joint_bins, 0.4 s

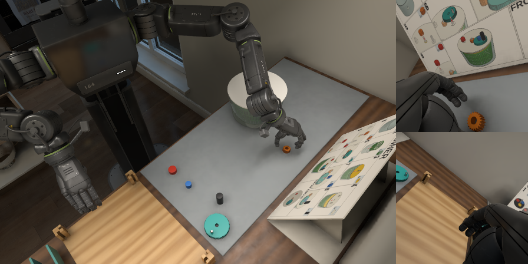R joints 127 51 -125 121 71 -61 74, 514 -189 195, 0 0 -100, 100 0 0, 59, tips 13 3 105, 18 75 106, 3 75 105, -10 76 102, -24 78 91. L joints 95 50 -116 79 58 -66 94, 618 395 47, 0 0 -100, -63 -78 0, 49, tips 13 -7 105, 20 -69 105, 5 -69 105, -8 -34 55, -18 -33 50. Torso joints 741. Base. Camera 968 -89 804, -58 28 -77, 53 84 -10

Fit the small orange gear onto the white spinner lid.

128 128 128 128 128 128 128 188 128 128 128 128 128 128 128 128 128 128 128 128 128 128 128 118 123 126 120 125 134 137 135 128 126 128 128 129 128 128 130 128 128 128 128 128 128 128 128 128 128 128
